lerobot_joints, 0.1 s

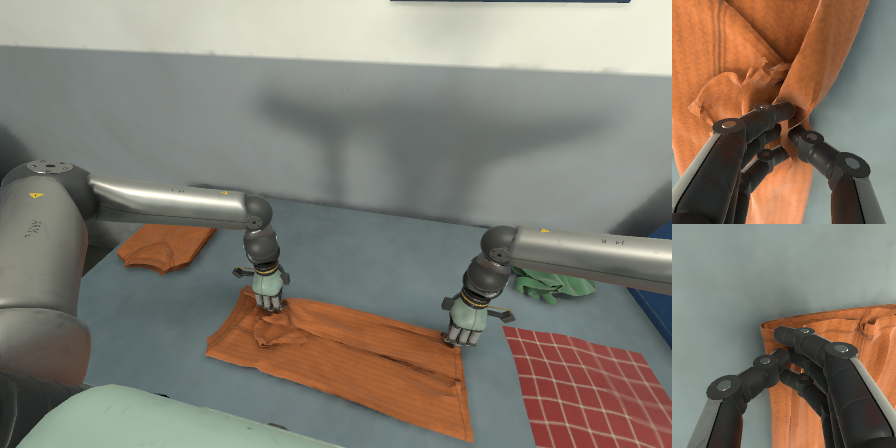R joints 94 42 -121 106 -67 5 -28, 426 -239 41, -20 0 -98, -98 -1 20, 0, tips 0 -3 144, 23 0 145, 0 9 149, -23 1 145. L joints 92 49 -116 114 -70 -1 -26, 411 253 54, -13 -1 -99, 99 1 -13, 3, tips 0 12 146, 23 0 146, 0 -8 148, -23 2 146. Torso joints 764. Base. Head 12 45. Camera 135 17 693, 69 15 -71, 21 -98 0
{"right_j1.pos": 94.0, "right_j2.pos": 41.6, "right_j3.pos": -120.9, "right_j4.pos": 106.4, "right_j5.pos": -67.5, "right_j6.pos": 5.3, "right_j7.pos": -27.5, "right_grip.pos": 0, "right_thumb_x.pos": 0.0, "right_thumb_y.pos": -3.1, "right_thumb_z.pos": 143.8, "right_index_x.pos": 23.0, "right_index_y.pos": 0.4, "right_index_z.pos": 145.2, "right_middle_x.pos": 0.0, "right_middle_y.pos": 9.4, "right_middle_z.pos": 148.6, "right_ring_x.pos": -23.0, "right_ring_y.pos": 0.7, "right_ring_z.pos": 145.3, "left_j1.pos": 92.4, "left_j2.pos": 49.5, "left_j3.pos": -115.9, "left_j4.pos": 114.4, "left_j5.pos": -69.9, "left_j6.pos": -1.4, "left_j7.pos": -26.1, "left_grip.pos": 2, "left_thumb_x.pos": 0.0, "left_thumb_y.pos": 12.4, "left_thumb_z.pos": 145.9, "left_index_x.pos": 23.0, "left_index_y.pos": 0.1, "left_index_z.pos": 146.0, "left_middle_x.pos": 0.0, "left_middle_y.pos": -8.4, "left_middle_z.pos": 148.2, "left_ring_x.pos": -23.0, "left_ring_y.pos": 1.6, "left_ring_z.pos": 145.9, "t1.pos": 764.0, "forward.pos": 0.0, "left.pos": 0.0, "turn_left.pos": 0.0, "pan.pos": 12.0, "tilt.pos": 44.9}

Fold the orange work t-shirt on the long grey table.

{"right_j1.pos": 93.8, "right_j2.pos": 41.1, "right_j3.pos": -120.8, "right_j4.pos": 104.9, "right_j5.pos": -67.6, "right_j6.pos": 6.9, "right_j7.pos": -28.6, "right_grip.pos": 0, "right_thumb_x.pos": 0.0, "right_thumb_y.pos": 0.6, "right_thumb_z.pos": 142.3, "right_index_x.pos": 23.0, "right_index_y.pos": 0.8, "right_index_z.pos": 145.5, "right_middle_x.pos": 0.0, "right_middle_y.pos": 0.4, "right_middle_z.pos": 144.8, "right_ring_x.pos": -23.0, "right_ring_y.pos": 1.5, "right_ring_z.pos": 145.3, "left_j1.pos": 92.3, "left_j2.pos": 49.0, "left_j3.pos": -115.8, "left_j4.pos": 112.9, "left_j5.pos": -70.0, "left_j6.pos": -0.1, "left_j7.pos": -26.7, "left_grip.pos": 0, "left_thumb_x.pos": 0.0, "left_thumb_y.pos": -3.7, "left_thumb_z.pos": 138.6, "left_index_x.pos": 23.0, "left_index_y.pos": 5.0, "left_index_z.pos": 143.9, "left_middle_x.pos": 0.0, "left_middle_y.pos": 1.9, "left_middle_z.pos": 144.1, "left_ring_x.pos": -23.0, "left_ring_y.pos": 6.2, "left_ring_z.pos": 143.6, "t1.pos": 764.0, "forward.pos": 0.0, "left.pos": 0.0, "turn_left.pos": 0.0, "pan.pos": 12.0, "tilt.pos": 44.9}
